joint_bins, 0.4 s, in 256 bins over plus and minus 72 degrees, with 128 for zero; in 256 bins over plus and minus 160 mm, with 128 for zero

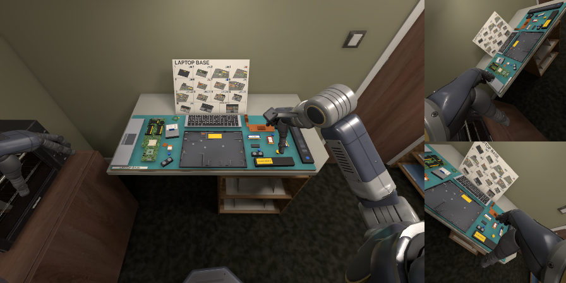R joints 55 54 -58 113 41 -98 29, 486 -246 1137, 0 0 -100, 100 0 0, 96, tips 15 -12 123, 21 106 124, 4 106 125, -13 107 122, -28 104 102. L joints 95 72 -56 115 93 -89 -12, 370 353 1208, 3 1 -100, -89 46 -2, 96, tips 15 12 123, 21 -106 124, 4 -106 125, -13 -107 122, -28 -104 102. Torso joints 712. Base. Camera 110 -6 1570, 65 -6 -76, -9 -100 0

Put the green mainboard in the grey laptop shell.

128 128 128 128 128 128 128 255 128 128 128 128 128 128 128 128 128 128 128 128 128 128 128 131 130 125 127 130 129 129 255 128 128 128 128 128 128 128 128 128 128 128 128 128 128 128 127 128 128 128
